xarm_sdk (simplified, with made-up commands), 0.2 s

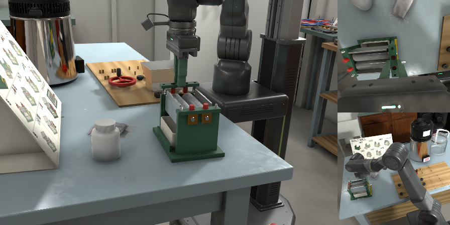R 442 373 974, 0 0 -100, -10 -100 0, 19. Base. Camera 823 1241 1256, -35 -86 -36, -93 37 3
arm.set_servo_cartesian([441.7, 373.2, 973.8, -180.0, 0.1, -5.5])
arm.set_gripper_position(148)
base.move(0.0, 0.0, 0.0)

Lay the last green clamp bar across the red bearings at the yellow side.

arm.set_servo_cartesian([441.5, 372.0, 971.0, -179.9, 0.1, -5.5])
arm.set_gripper_position(1)
base.move(0.1, 0.0, 0.0)
